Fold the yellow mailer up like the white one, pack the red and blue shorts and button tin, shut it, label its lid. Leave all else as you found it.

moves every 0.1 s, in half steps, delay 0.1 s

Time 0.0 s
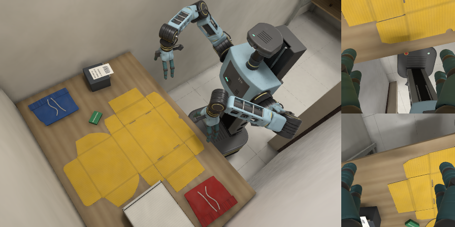C559 R522735459500600500542500409112t519434631i519566631m481566631r481434631e562696522 L571736375500600500458500591112t519566631i519434631m481434631r481566631e645697362

R502500501 L502498501
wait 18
R501496502 L501498502
R501488502e499490496 L501490502e498490501
R502478501e499480498 L501478502e498478501
R502464501e498466499 L502464501e498466501
R502454501e498456499 L502454501e498456501
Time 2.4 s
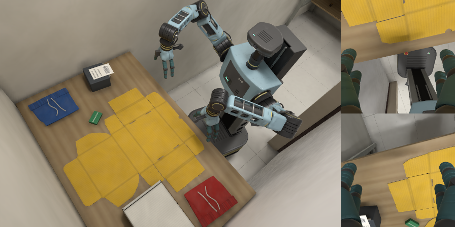C559 R522733459500600500542500409112t519434631i519566631m481566631r481434631e562693522 L571734375500600500458500591112t519566631i519434631m481434631r481566631e645694362

R502442501e499448496 L502444501e496448501
R502434501e500444494 L502434501e497444503
R502436501e500446494 L502436501e497446503
R502442501e499448496 L502440501e496448501
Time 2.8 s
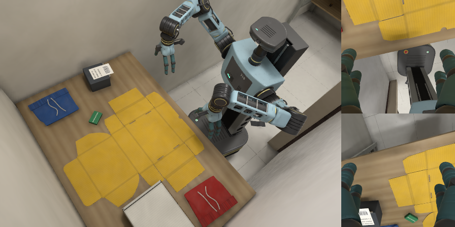C559 R522723459500600500542500409112t519434631i519566631m481566631r481434631e563684522 L571725375500600500458500591112t519566631i519434631m481434631r481566631e645685362

R501448502e499448496 L502446501e496448501
R501448502e499448496 L500446500e496448501
R501448502e499450498 L500450500e498448501
R502446501e497450497 L502448501e498448501
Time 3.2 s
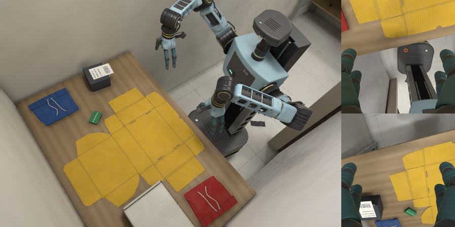C559 R522714459500600500542500409112t519434631i519566631m481566631r481434631e563675522 L571715375500600500458500591112t519566631i519434631m481434631r481566631e645676362

R502448501e498450499 L502450501e498448499
R502446501e497448497 L502446501e498448499
R502446501e499446496 L502444501e496448499
R502446501e499448496 L502446501e498448501
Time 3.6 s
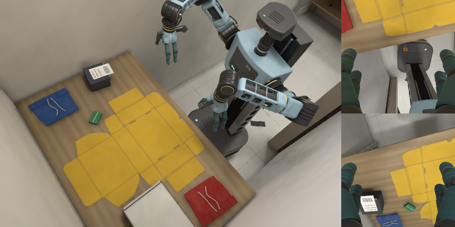C559 R522705459500600500542500409112t519434631i519566631m481566631r481434631e563666522 L571706375500600500458500591112t519566631i519434631m481434631r481566631e645667362

R502446501e499448496 L502446501e496448501
R502446501e499450496 L502446501e496448501
R502450501e498450499 L501448502e496448501
R502448501e497450497 L501448502e496448501
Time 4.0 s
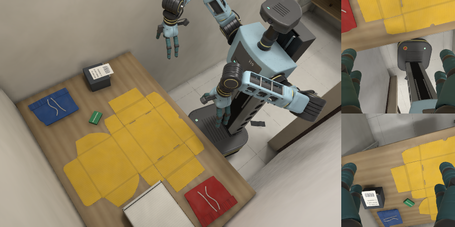C559 R522696459500600500542500409112t519434631i519566631m481566631r481434631e563657522 L571697375500600500458500591112t519566631i519434631m481434631r481566631e645658362

R501450502e498450499 L502450501e498448501
R501448502e499448496 L502448501e498448499
R502446501e499448496 L502446501e498448501
R502446501e499448496 L502446501e496448501
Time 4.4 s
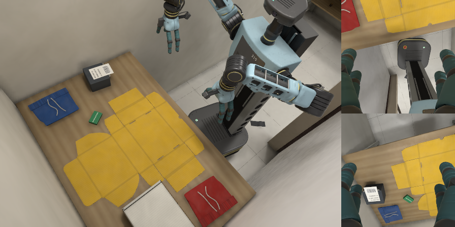C559 R522686459500600500542500409112t519434631i519566631m481566631r481434631e563648522 L571687375500600500458500591112t519566631i519434631m481434631r481566631e645649362

R502448501e498450499 L502448501e498450501
R502456501e498450499 L502454501e498450499
R502464501e496456501 L502464501e499456496
R502476501e496470501 L502478501e498470499
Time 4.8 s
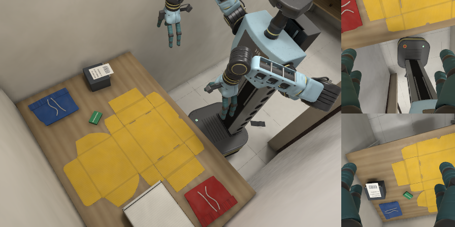C559 R522679459500600500542500409112t519434631i519566631m481566631r481434631e562639522 L571680375500600500458500591112t519566631i519434631m481434631r481566631e645641362

hold
hold
hold
hold
R502494501 L502492501
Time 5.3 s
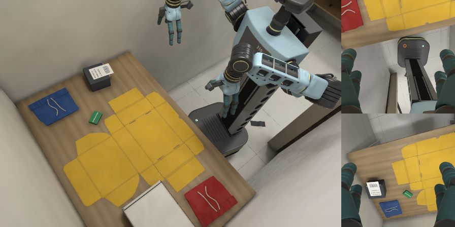C559 R522677459500600500542500409112t519434631i519566631m481566631r481434631e562637522 L571679375500600500458500591112t519566631i519434631m481434631r481566631e645639362

R502486501e499488496 L503484503e496488501
R502476501e499476498 L502474501e496476501
R503462503e499462498 L502462501e496462499
R503452503e499454498 L502452501e496454501
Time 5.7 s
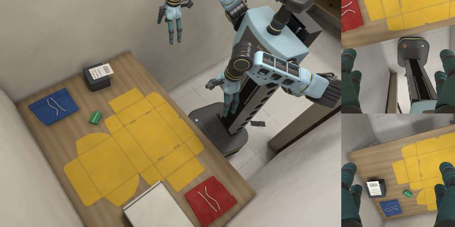C559 R522674458500600500542500409112t519434631i519566631m481566631r481434631e562634522 L571676375500600500458500591112t519566631i519434631m481434631r481566631e645635362

R502440501e498450494 L502440501e494448502
R502434501e500446492 L503434503e495444504
R502438501e498446494 L501438502e495446504
R502444501e499448496 L501442502e496446501
